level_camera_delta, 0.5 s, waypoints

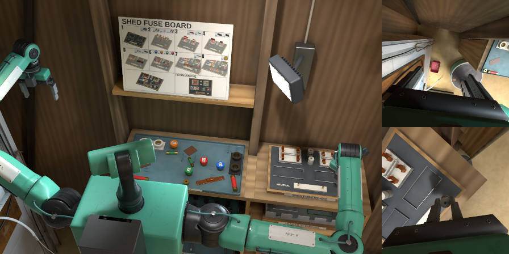R 568 1312 1033, 14 98 12, 65 0 -76, 23. L -606 1045 1276, 0 100 0, 99 0 -15, 110. Base. Camera 1387, -1 69 72, 100 2 0

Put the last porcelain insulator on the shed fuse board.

R499503500500500500477 L500500500500500500500 B500500500
